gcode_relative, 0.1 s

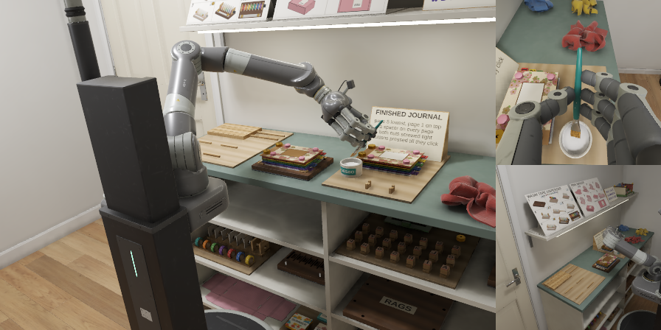R 513 -372 977, -1 -79 -61, -100 2 0, 5, tips 0 -16 175, 30 11 178, 0 12 177, -30 12 178. Base. Camera -722 -909 1435, 71 60 -37, 61 -79 -11

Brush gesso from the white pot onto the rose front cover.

G91 G1 X-0.4 Y2.9 Z-8.2 A1.1 B-0.1 C0.0 S0.0
